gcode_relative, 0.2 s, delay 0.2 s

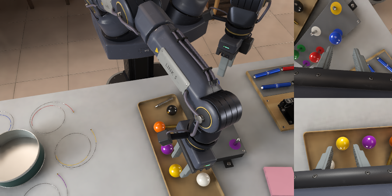R 676 -182 61, -1 -22 -97, -100 5 0, 45. L 481 55 138, 6 -4 -100, -52 85 -6, 45. Camera 870 -350 664, -56 22 -80, 37 93 0

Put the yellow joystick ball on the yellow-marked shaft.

T1 G91 G1 X-0.3 Y-1.9 Z-9.8 A0.0 B0.1 C-0.1 S44.7
